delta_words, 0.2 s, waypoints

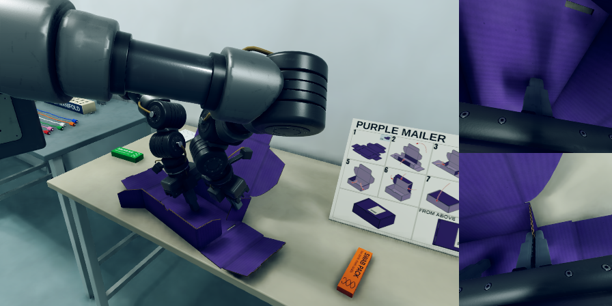R 29 488 670, 33 88 34, 73 -1 -69, 3. L -92 550 737, 32 95 -2, 67 -21 72, 0. Base. Camera 567, 1 45 89, 100 -2 0

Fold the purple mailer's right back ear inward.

R left 13 down 14 near 12 tipnear 1 ccw 1 tipleft 1 open 1 L right 1 down 8 away 4 tipaway 0 open 1 B500500500
